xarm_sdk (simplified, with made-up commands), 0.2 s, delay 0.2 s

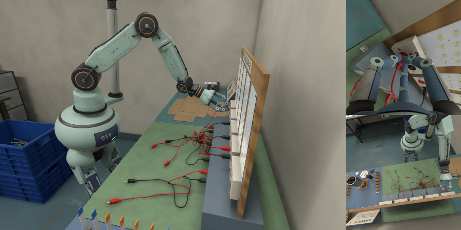R 540 416 172, 84 30 -44, 50 -74 45, 3, tips 0 -12 146, 3 2 142, -10 8 146. Base. Camera 860 -543 556, -52 75 -40, 82 57 -1
arm.set_servo_cartesian([540.1, 415.7, 172.1, 134.9, -51.0, 72.0])
arm.set_gripper_position(19)
arm.move_thumb(0.0, -11.8, 145.8)
arm.move_index(3.1, 2.3, 141.6)
arm.move_middle(-10.2, 8.4, 145.7)
base.move(0.0, 0.0, 0.0)

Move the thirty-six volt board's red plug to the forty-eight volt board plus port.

arm.set_servo_cartesian([524.4, 408.9, 171.4, 135.2, -50.8, 71.7])
arm.set_gripper_position(80)
arm.move_thumb(0.0, 10.2, 132.8)
arm.move_index(-13.0, -7.7, 128.5)
arm.move_middle(13.7, -12.6, 124.7)
base.move(-0.2, -0.1, 0.0)
